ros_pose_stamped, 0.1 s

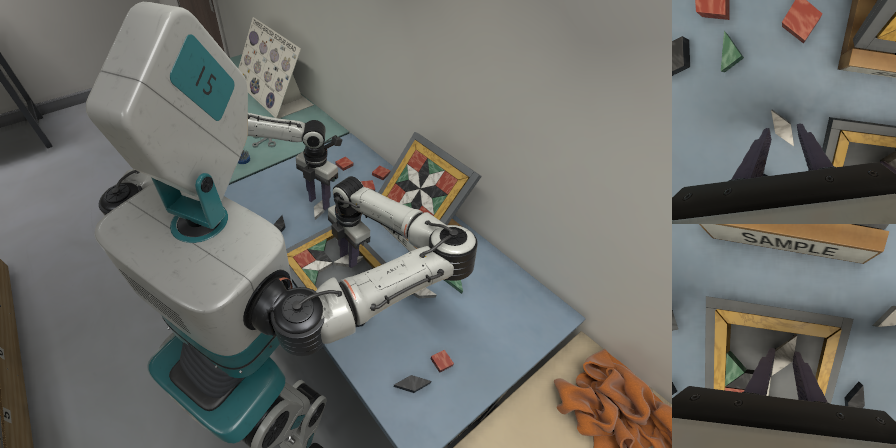R 398 -105 33, 0 0 -100, -34 -94 0, 33. L 527 96 46, 0 0 -100, -7 -100 0, 48. Camera -171 -483 927, 54 40 -74, 57 -82 -2
right_pose: {position: {x: 0.3977, y: -0.1053, z: 0.0329}, orientation: {x: 0.985, y: -0.175, z: 0.000, w: 0.000}}
right_gripper: {position: 0.0335}
left_pose: {position: {x: 0.5271, y: 0.0961, z: 0.0464}, orientation: {x: -0.999, y: 0.036, z: -0.002, w: 0.000}}
left_gripper: {position: 0.0485}

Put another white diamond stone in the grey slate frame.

right_pose: {position: {x: 0.3976, y: -0.1053, z: 0.0330}, orientation: {x: 0.985, y: -0.175, z: 0.000, w: 0.000}}
right_gripper: {position: 0.0485}
left_pose: {position: {x: 0.5265, y: 0.0972, z: 0.0333}, orientation: {x: -0.999, y: 0.036, z: -0.001, w: 0.000}}
